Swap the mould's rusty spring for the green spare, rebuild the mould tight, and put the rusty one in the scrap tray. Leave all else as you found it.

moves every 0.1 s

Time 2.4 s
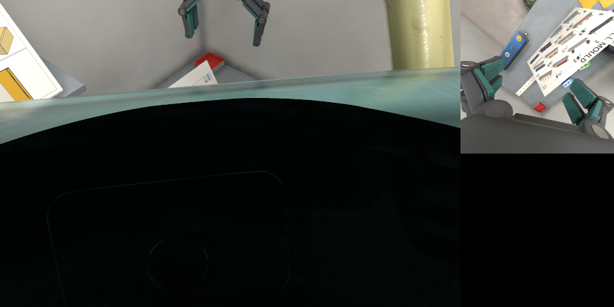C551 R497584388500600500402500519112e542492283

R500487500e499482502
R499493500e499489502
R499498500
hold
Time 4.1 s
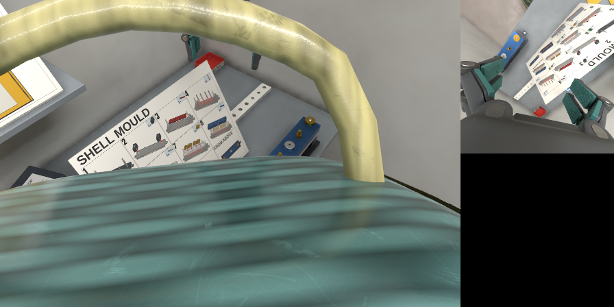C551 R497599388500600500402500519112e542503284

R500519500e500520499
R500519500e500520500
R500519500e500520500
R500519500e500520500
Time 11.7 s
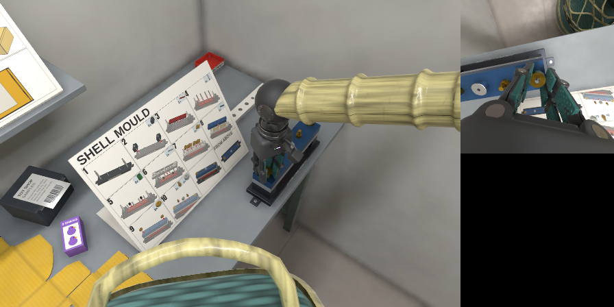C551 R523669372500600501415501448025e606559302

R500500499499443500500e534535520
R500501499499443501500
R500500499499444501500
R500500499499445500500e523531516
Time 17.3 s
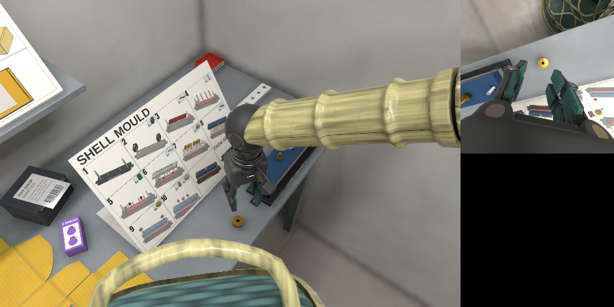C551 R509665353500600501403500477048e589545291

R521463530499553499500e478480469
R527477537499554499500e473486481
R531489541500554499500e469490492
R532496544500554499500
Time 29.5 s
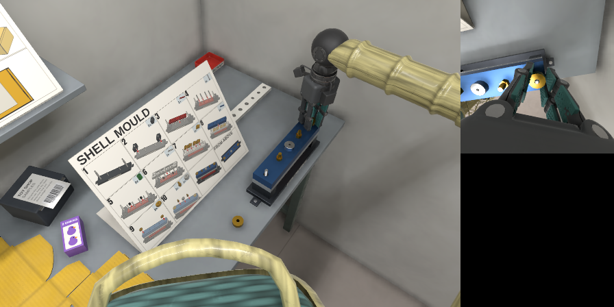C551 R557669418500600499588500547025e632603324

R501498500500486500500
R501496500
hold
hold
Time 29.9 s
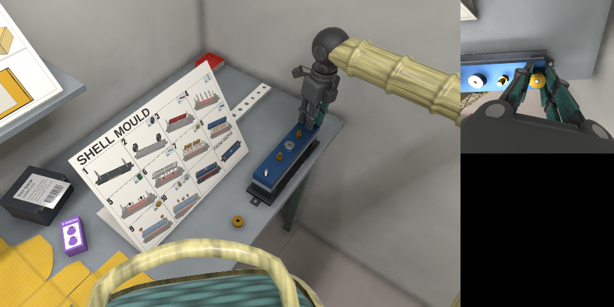C551 R557668418500600499584501554025e632604324

hold
R501499500500500500517
hold
R500499500
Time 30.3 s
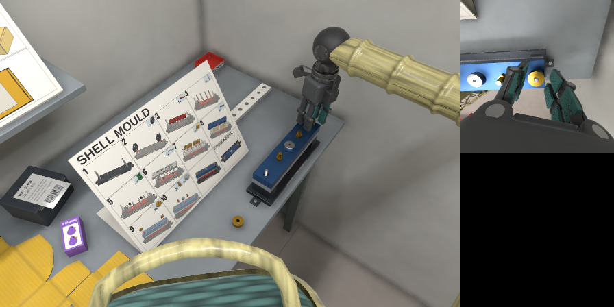C551 R558668418499600499584501555042e632604324

hold
R499499500500505499500
R500499500500513499500e499498499
R499499500500525500500
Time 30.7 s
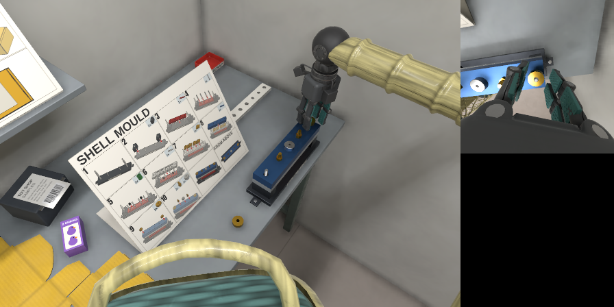C551 R558668418500600499589500546042e632603324

R499500500500538500500
R499500499500547500500e495487496
R499500499500550500500
R500500500500551500500e492485496
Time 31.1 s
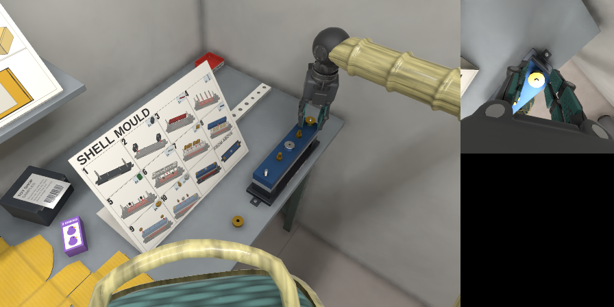C551 R557668418499600500598501482042e630597323

R500499500500551499500
R499499500500550499500e490483496
R499500500500550500500
R500502500500551500500
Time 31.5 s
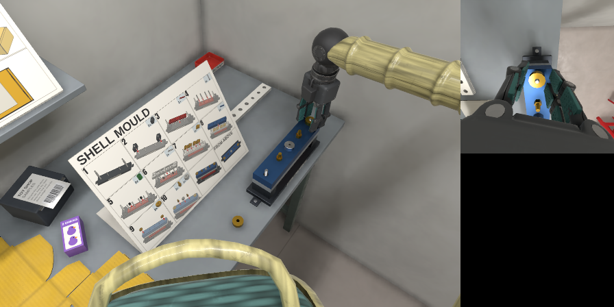C551 R557668418499600500549500413042e625590321

R500501500500551500500e488483496
R499501500500545500500
R500502500500533500500
R500501500500520500476
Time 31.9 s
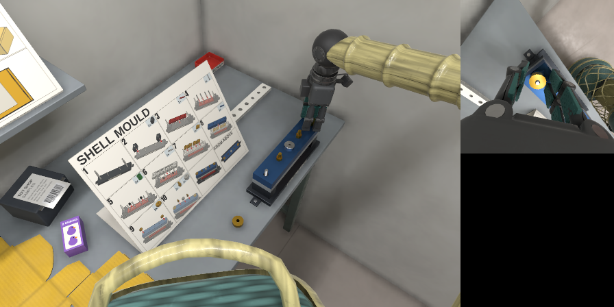C551 R558669418499600501491500400042e620583319

hold
hold
R500500501500500500500
R500500500500496500500
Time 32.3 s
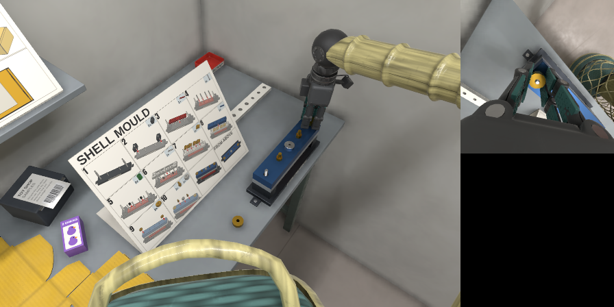C551 R557669418499600500488500401025e619582319

R500500500500487500492e506507502
R500500500500475500500
R500500500500462500500
R500500500500453500500e514520505
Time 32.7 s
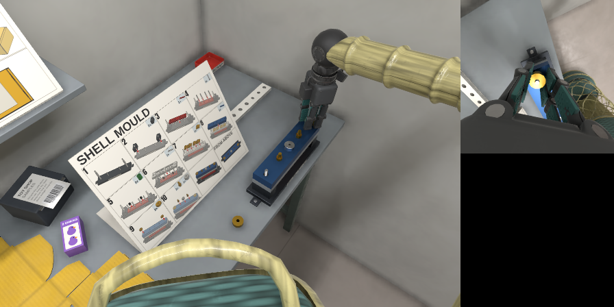C551 R557669418499600500524500403025e622586320

R501501500500450500500
R501500501501449500500
R500500500500449500500e511518504
R500500500500450500500
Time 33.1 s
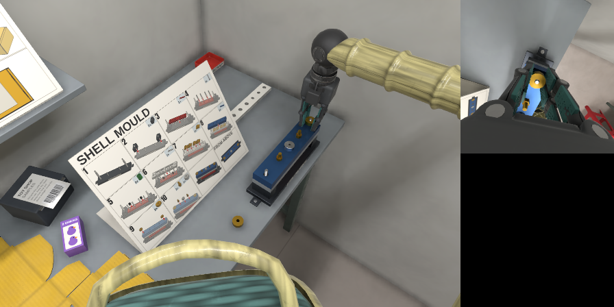C551 R557669418500600500590500456025e628594322

R500501500500450501500e509518505
R500500500500450500500
R501500500500449500500e508516504
R501500500500455500500
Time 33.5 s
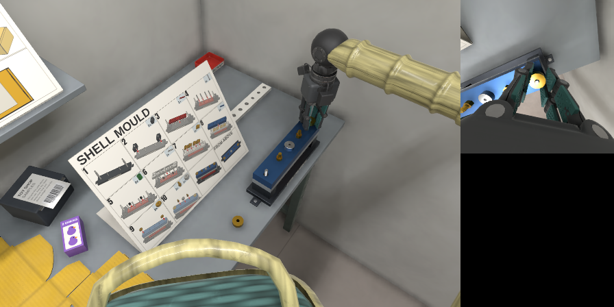C551 R557669418500600499595500531025e631602324

R501500500500467500500
R501499500500480500500
R501497500500491500500
R501496500
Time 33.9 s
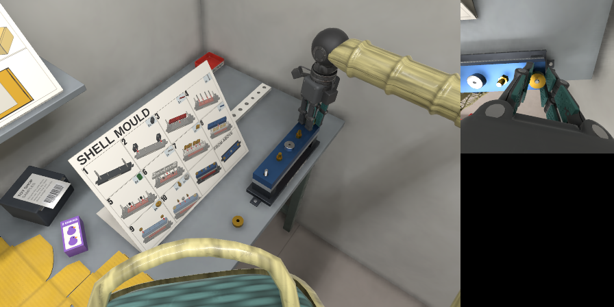C551 R557668418500600499584501555025e632604324

hold
hold
R500492500e500499499
R500484500e499496498
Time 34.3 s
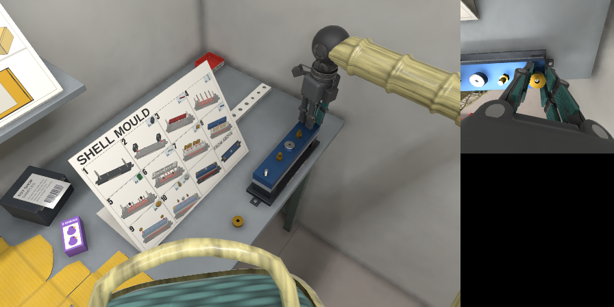C551 R557666418500600499584501555025e632604324

R500477500500502500500e497492497
R498475501500503500500e495490498
R489479504500505500500e488489503
R478485508500509499500e480490510
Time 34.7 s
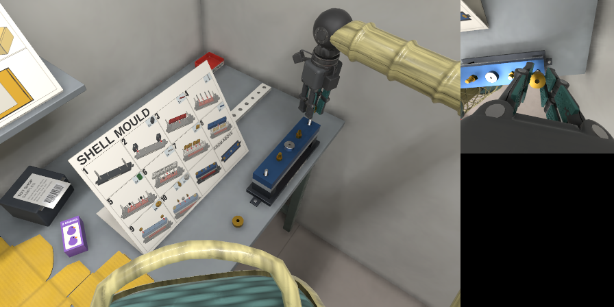C551 R556657419499600499586501551025e630600324

R464492515500518499500
R453496520500527500500
R448499523500533500500e452489525
R447499524501535500500e450491524
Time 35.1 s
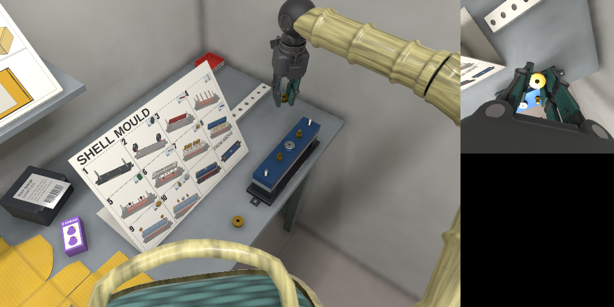C551 R534655428500600499600500509025e612595334

R450500525501535500500e449493522
R455500525501533500500e451496520
R467500524501527500500e459500516
R484500523501521500500e471502512
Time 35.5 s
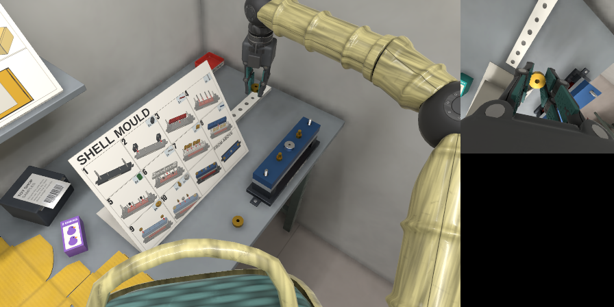C551 R518655438500600499595500468025e591593343

R508500518501521500500e490501504
R529500514501524500500e507499497
R545499508500529500500e520497491
R554499503500533500500e527493486
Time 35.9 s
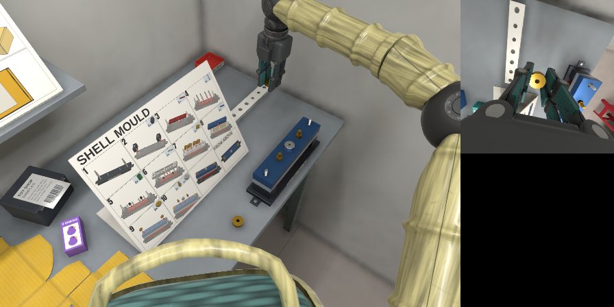C551 R531655444499600500572500430025e592593342

R557499500500535500500e529492483
R557501498500536500500e527492483
R551509498500534499500e524495486
R543520498500532499500
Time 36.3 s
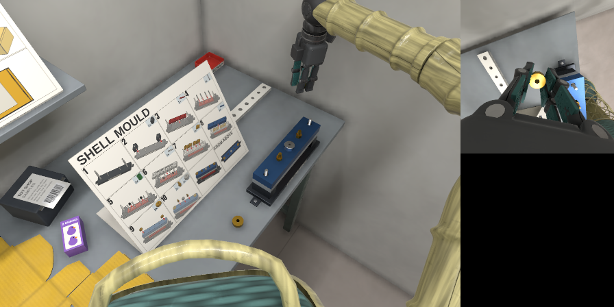C551 R555658444499600501526501404025e604590335

R531536499499531499500
R520548499499529500500
R510552500500520500500e507514505
R504548500501511500500e506516507
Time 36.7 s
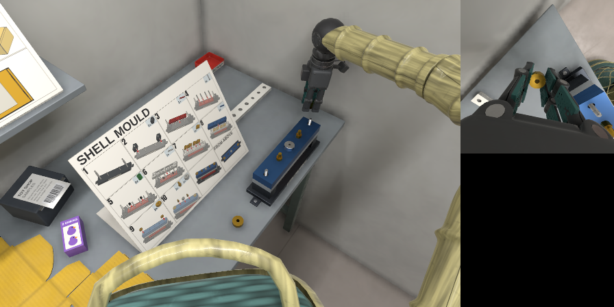C551 R562676444499600500492500400025e609594335

R502538499e503512506
R500526499500501500500e502510505
R499516499
R500510500
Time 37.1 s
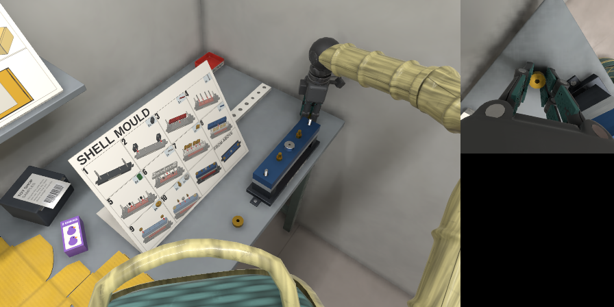C551 R563690443499600500487500401025e610599337

R500505500
hold
hold
R500500500500500500517
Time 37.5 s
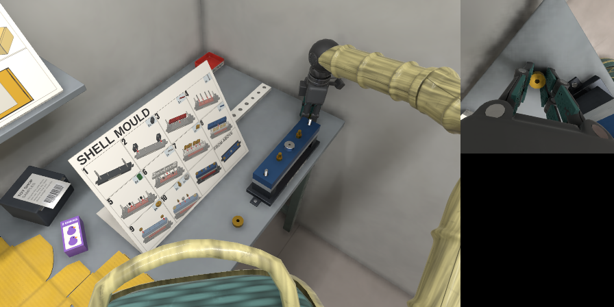C551 R563691443500600500487500401025e610599338

hold
hold
hold
R499496500
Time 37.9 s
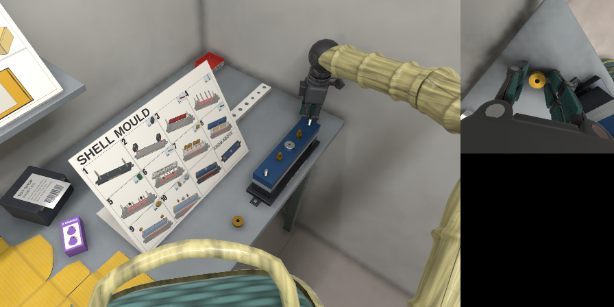C551 R563691443499600500487500401042e610599338

R499489500
R499476499500498500500
R499461498500494500500
R497450493500487500538e503484488
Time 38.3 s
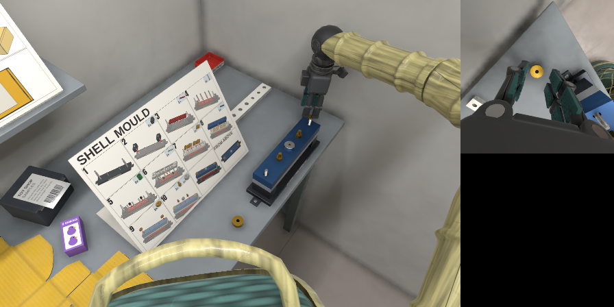C551 R563681443499600500492500400042e609595335

R494446487500478500500e507484485
R489450477500473500500e510481481
R483459465500472500500e513480478
R478472456500472500500e516483476
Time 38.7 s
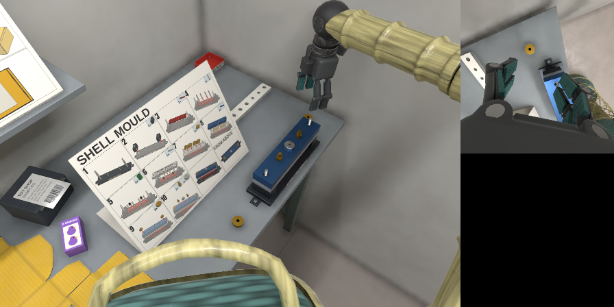C551 R557658430499600501534501406080e614587327

R476486450499471500500e518488477
R475496447499471500500e519492479
R474500446499472500500e519495481
R476502450499476500500
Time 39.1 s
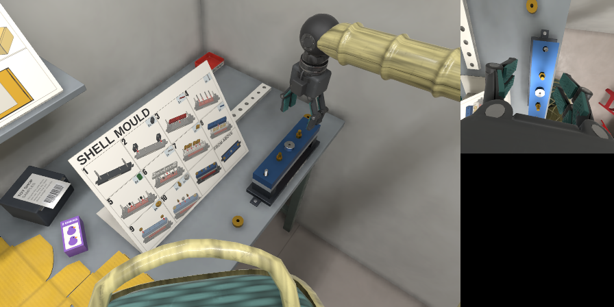C551 R546656408500600501570501429080e622582317

R480504457499482500500
R485506468499489501500
R491506481499495501500
R495506492
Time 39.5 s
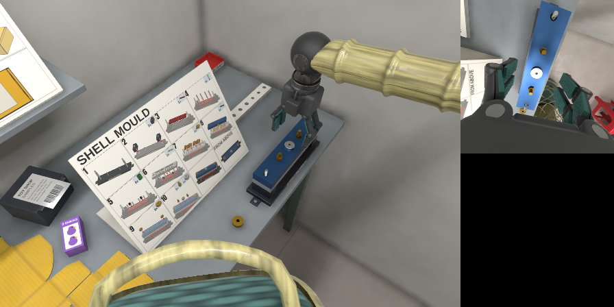C551 R541658396500600501580501439080e625580312

R497504497
R498502497499500500500
hold
hold
hold
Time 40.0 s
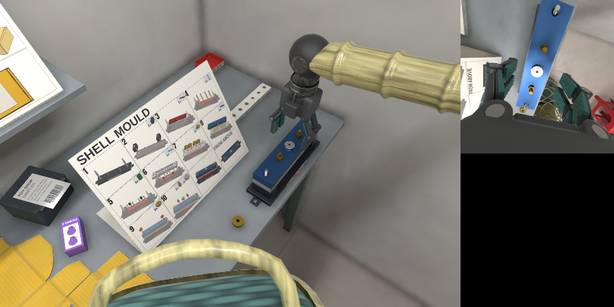C551 R540659395500600500580500440080e625580312

R499506499
R499512498e503507504
R499520498
R500525499
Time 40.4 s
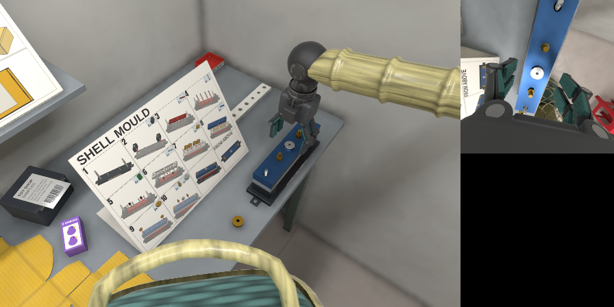C551 R540664395500600500580500440080e626583314

R499526500
R500526500
R500522500
R500516500
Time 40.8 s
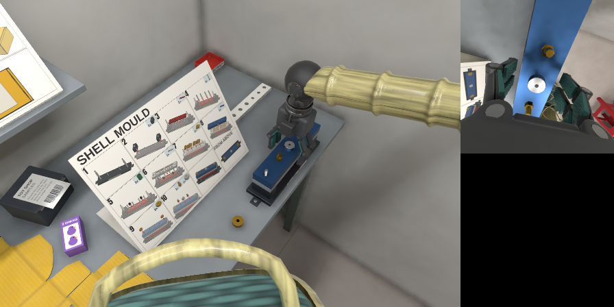C551 R540674395500600500580500440080e626586317

R499512499e502507504
R500509499
R501505500
hold
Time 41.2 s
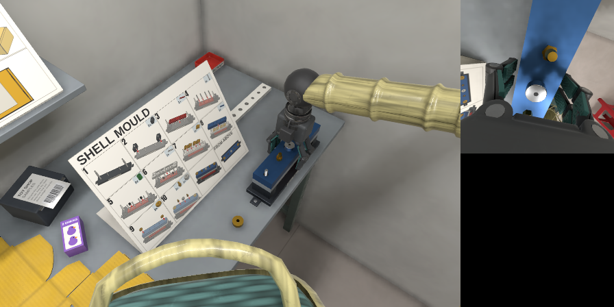C551 R540679394499600500580500440080e626588318

hold
R499500500500500500466
hold
hold
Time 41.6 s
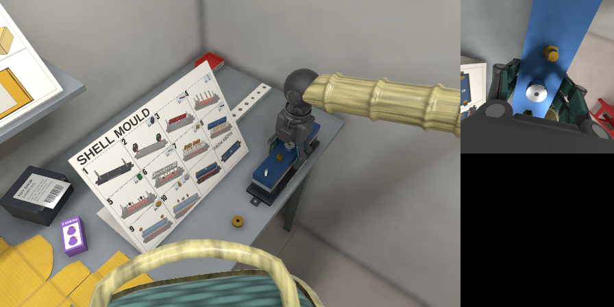C551 R540679395499600500580501440058e626588318

hold
hold
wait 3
R500492500
R500484500
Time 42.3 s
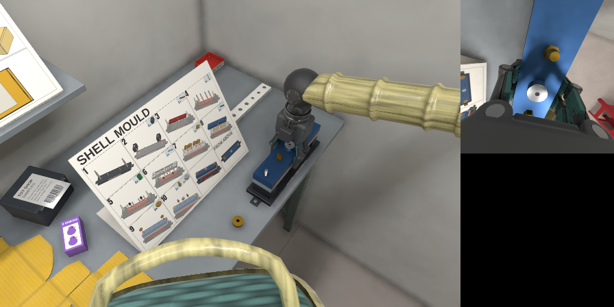C551 R540679395499600500580500440058e626588318

R500473500
R500466499
R500459499
R500460500e500490492
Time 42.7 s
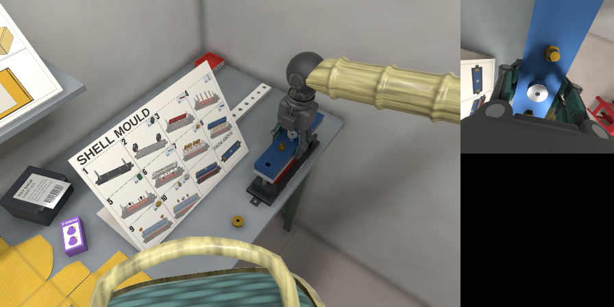C551 R540669395499600499580500440058e626584315

R500464500e500493494
R499471502e497493495
R498477511e492495502
R496483523e487499510
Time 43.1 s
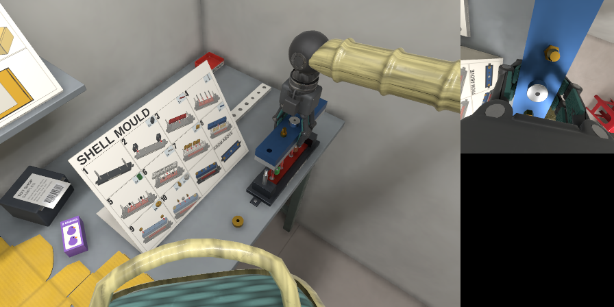C551 R540657398499600499580500440058e625582314

R495490536e481503520
R495493545
R495493549
R495495549
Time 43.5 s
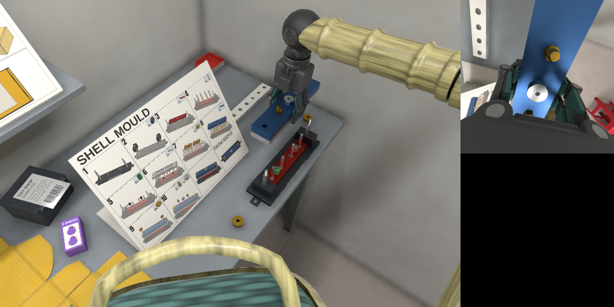C551 R538657418499600499580500440058e615585324

R495499549
R495505547e474520529
R495516541e479524527
R496527534e481523524
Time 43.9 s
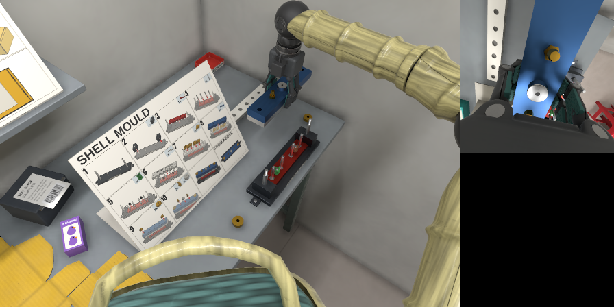C551 R536662436499600499580500440058e604594337

R497535521
R499540510
R500538502
R500532499
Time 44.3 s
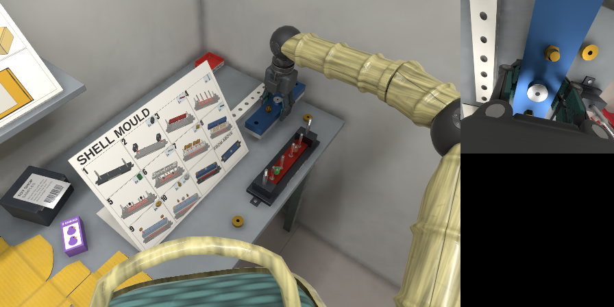C551 R536684443499600499580500439058e601602344

R499522498e504512505
R499511498e503508503
R500504499
R500501499
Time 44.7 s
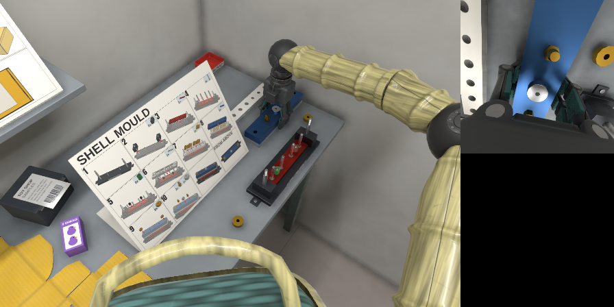C551 R535691443500600500580500440058e601607346

R500499498
hold
hold
R500504499500500500518
hold
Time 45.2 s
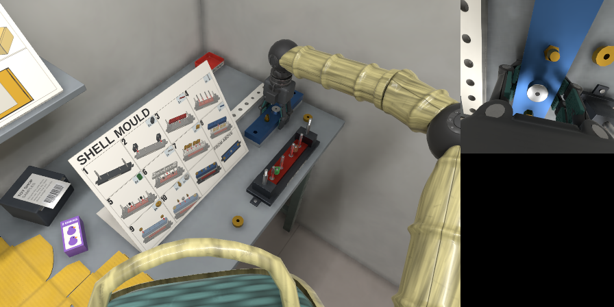C551 R535691443500600500580500440058e601607346

hold
hold
R499497499
R499489499
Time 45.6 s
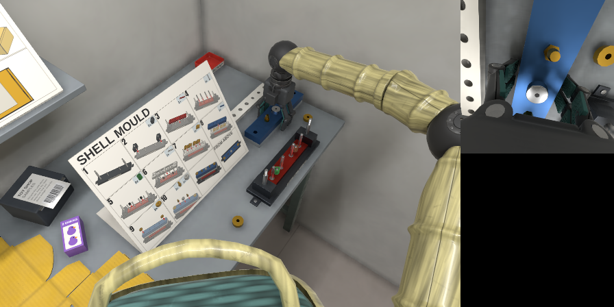C551 R536692442500600500580500440076e601607346

R500477500
R500464500
R501455496e501482490
R503449490e506479486
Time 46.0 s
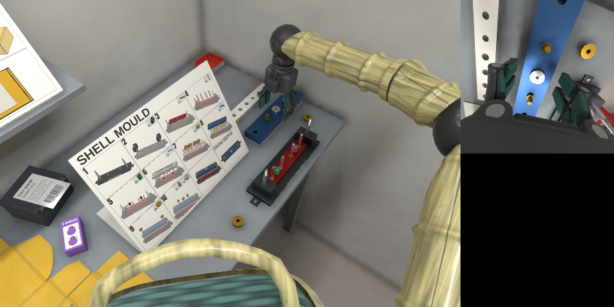C551 R535680442500600500580500440076e601601343

R508453477500500500460
R513465461500500500460
R516480449499500500460
R518492444499500500472e540485463
